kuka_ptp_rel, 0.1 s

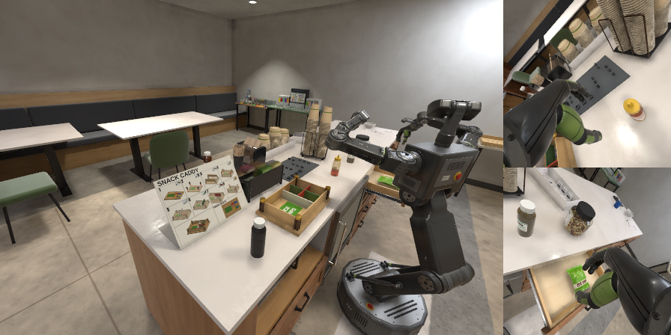R joints 118 67 -90 125 77 -97 76, 422 -294 454, 0 0 -100, 92 -38 0, 42, tips 15 19 124, 24 75 125, 7 76 125, -10 40 66, -22 39 60. L joints 109 52 -81 118 73 -105 84, 457 232 462, 0 1 -100, -90 -43 0, 71, tips 15 -4 124, 24 -90 125, 6 -90 125, -10 -40 66, -21 -40 60. Torso joints 445. Base. Camera -606 1212 888, 85 -30 -43, -32 -95 4

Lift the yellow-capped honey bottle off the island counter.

R: GRIP(42.5)
L: PTP_REL {A1 -1.60, A2 -3.14, A3 -0.99, A4 -1.58, A5 -1.87, A6 0.30, A7 2.63}
L: GRIP(74.7)
